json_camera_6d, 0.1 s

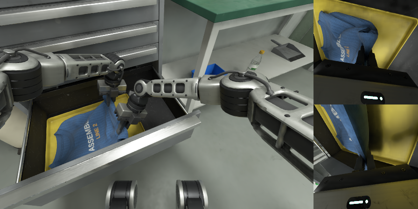R -145 107 553, -50 78 37, 71 13 69, 8. L -219 -6 645, -29 72 64, 85 -11 51, 8. Base. Head 0 50. Camera 589, 0 -64 -77
{"right": {"position": [-0.145, 0.107, 0.553], "rotation": [-0.488, -0.613, 0.621, 0.713, 0.131, 0.689], "gripper": 0.008}, "left": {"position": [-0.219, -0.006, 0.645], "rotation": [-0.433, -0.689, 0.582, 0.854, -0.108, 0.508], "gripper": 0.008}, "base": [0.000, 0.000, 0.000], "head": [-0.001, 0.874]}

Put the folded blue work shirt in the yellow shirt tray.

{"right": {"position": [-0.134, 0.110, 0.565], "rotation": [-0.495, -0.610, 0.618, 0.710, 0.126, 0.693], "gripper": 0.005}, "left": {"position": [-0.209, -0.003, 0.656], "rotation": [-0.433, -0.693, 0.576, 0.849, -0.098, 0.520], "gripper": 0.005}, "base": [0.000, 0.000, 0.000], "head": [-0.001, 0.874]}
